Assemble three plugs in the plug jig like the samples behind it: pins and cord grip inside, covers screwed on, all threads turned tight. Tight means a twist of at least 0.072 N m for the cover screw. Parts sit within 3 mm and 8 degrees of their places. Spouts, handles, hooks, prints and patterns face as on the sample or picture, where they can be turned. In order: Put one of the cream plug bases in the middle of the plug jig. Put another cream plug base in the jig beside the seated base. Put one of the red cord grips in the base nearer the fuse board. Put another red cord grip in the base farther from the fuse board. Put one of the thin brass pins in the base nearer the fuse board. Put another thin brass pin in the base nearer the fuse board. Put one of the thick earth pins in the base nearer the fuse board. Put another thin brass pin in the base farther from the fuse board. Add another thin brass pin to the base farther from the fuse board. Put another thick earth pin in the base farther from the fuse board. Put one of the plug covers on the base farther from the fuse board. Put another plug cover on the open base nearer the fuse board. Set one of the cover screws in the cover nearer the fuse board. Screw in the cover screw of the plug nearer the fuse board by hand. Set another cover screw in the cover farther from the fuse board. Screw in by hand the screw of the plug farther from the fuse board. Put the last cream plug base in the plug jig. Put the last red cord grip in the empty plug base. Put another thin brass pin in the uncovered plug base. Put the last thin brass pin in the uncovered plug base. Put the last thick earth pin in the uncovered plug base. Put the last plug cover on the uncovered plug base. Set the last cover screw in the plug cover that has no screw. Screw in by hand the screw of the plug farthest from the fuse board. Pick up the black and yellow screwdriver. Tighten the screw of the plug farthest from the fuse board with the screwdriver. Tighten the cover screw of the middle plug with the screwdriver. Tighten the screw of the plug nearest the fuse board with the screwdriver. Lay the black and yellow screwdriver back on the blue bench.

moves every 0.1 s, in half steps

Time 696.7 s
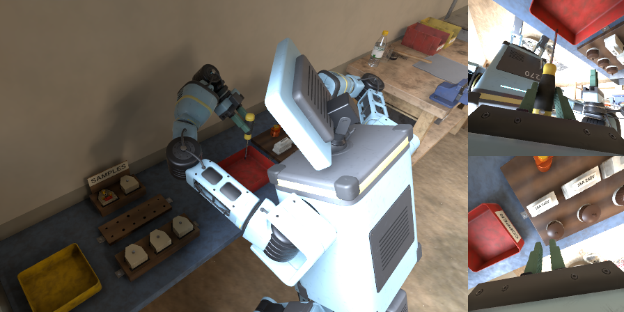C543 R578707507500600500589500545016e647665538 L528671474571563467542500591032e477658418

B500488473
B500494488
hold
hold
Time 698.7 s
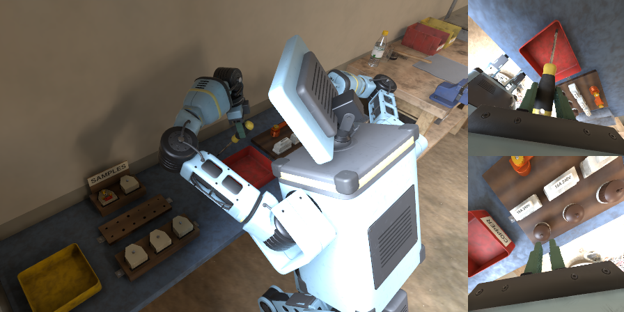C543 R585706509500600500591500541016e656665538 L520684478527596499504500600032e473644409

L459548525500472541500
L454554528496472542500
L448556532494472541500
L442558533492472541500
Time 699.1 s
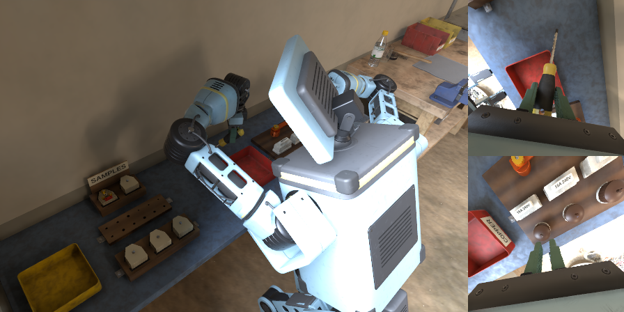C543 R585706509500600500591500541016e656665538 L510695485496600499483500599032e478641415

L437558535492472541500
L433562536489472540500
L427566537487472538500
L424568536485474537500
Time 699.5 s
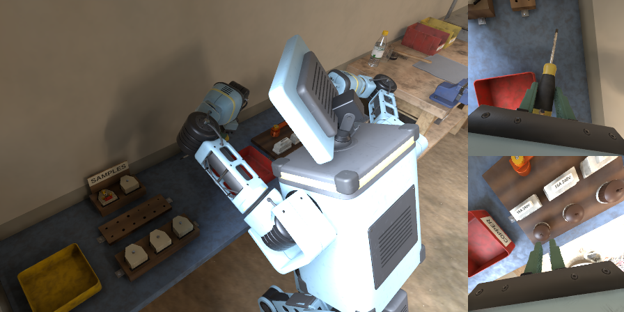C543 R585706509500600500591500541016e656665538 L495709492468594488462499593032e486645427

L427570531484476533500
L432576525487480528500
L441582521487484524500
L462582514491490515500
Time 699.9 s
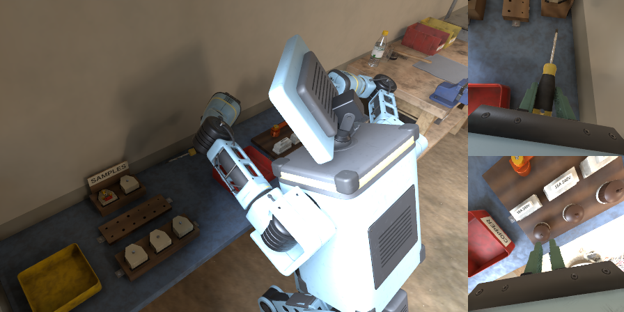C543 R585706509500600500591500541016e656665538 L481725498452583472448499585032e496658440

L485576506
L496556501500498500500
L500536498
L502522500500500500500
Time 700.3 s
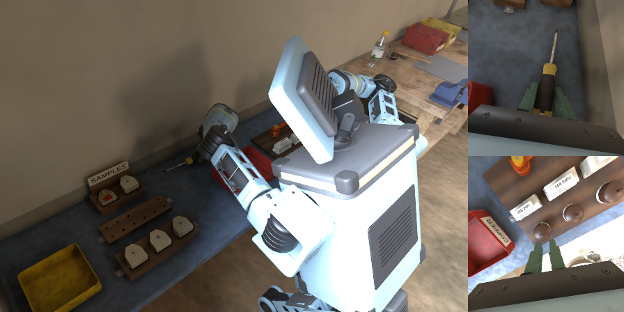C543 R585706509500600500591500541016e656665538 L478737499451582470446499584032e498668443

L502514500
L500510500
L500508500
hold
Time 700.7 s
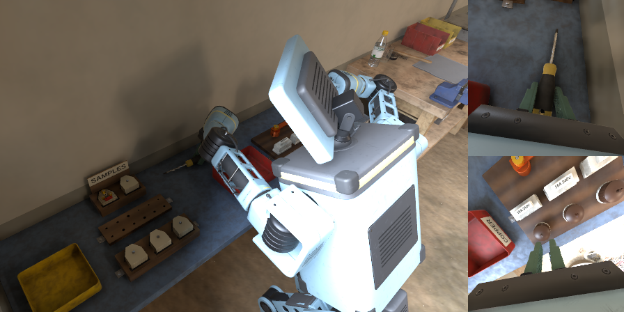C543 R585706509500600500591500541016e656665538 L478740499451582470446499584032e499669443

L500502500
hold
hold
L500502500500500500516
hold
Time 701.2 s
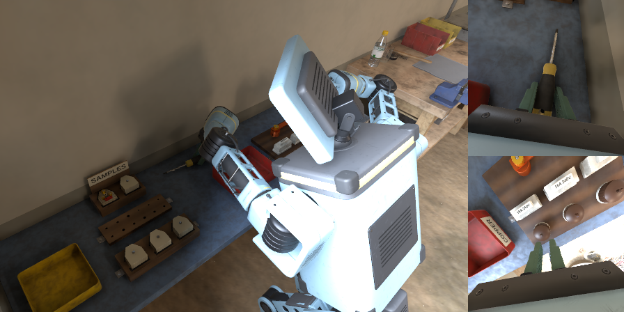C543 R585706509500600500591500541016e656665538 L479740499450581469446499584041e499669443

hold
hold
hold
hold
L500490500
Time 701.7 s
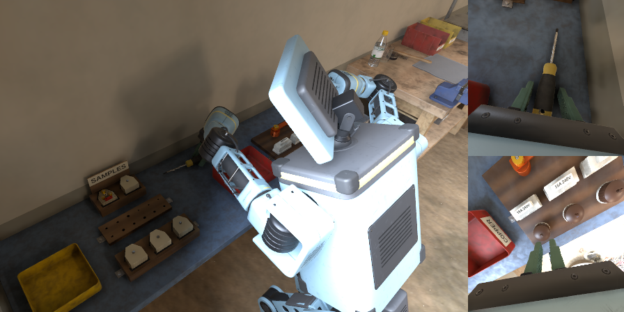C543 R585706509500600500591500541016e656665538 L478740499450581469446499584048e499670443

L500476500e500478498
L500454500
L502436500500500500531
L500418500
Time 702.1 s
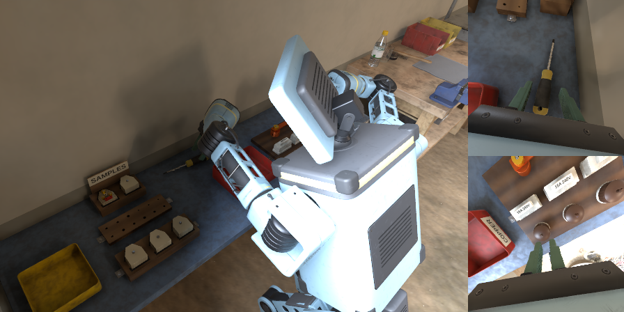C543 R585706509500600500591500541016e656665538 L478729499450581470446499584061e498663442

L500412500
L500416500
L500428500
L500448500500500498500
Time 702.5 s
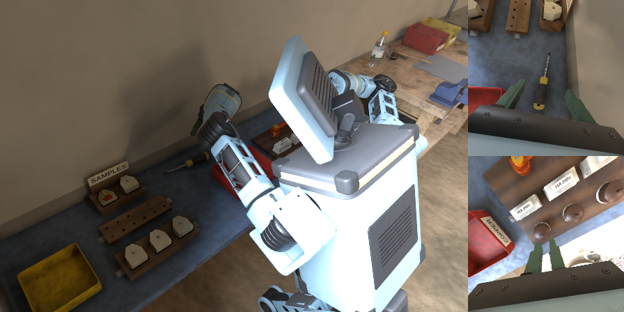C543 R585706509500600500591500541016e656665538 L478713499450581470446499584079e498653440

L500468500
L500486500
hold
hold
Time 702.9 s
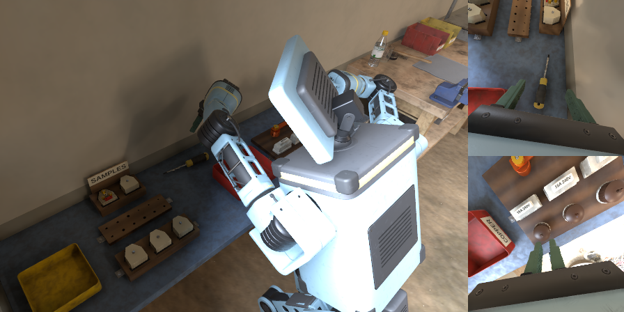C543 R585706509500600500591500541016e656665538 L478709499451582470446499584079e498651440

L500500500
hold
hold
hold
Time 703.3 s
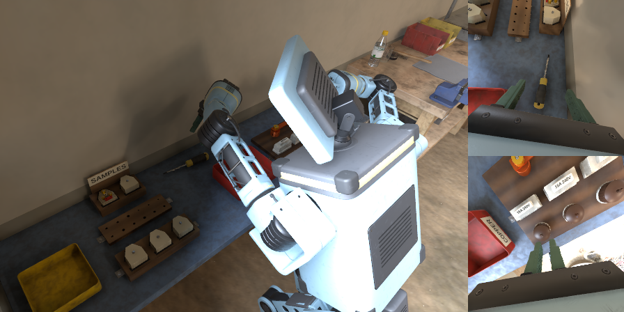C543 R585706509500600500591500541016e656665538 L479709499451582470446499584079e498651440

hold
hold
hold
hold
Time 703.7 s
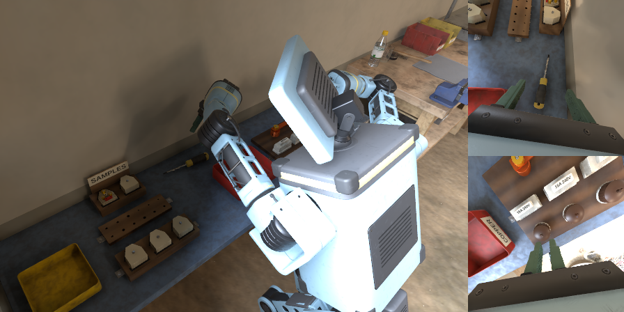C543 R585706509500600500591500541016e656665538 L478709499451582470446499584079e498651440

done
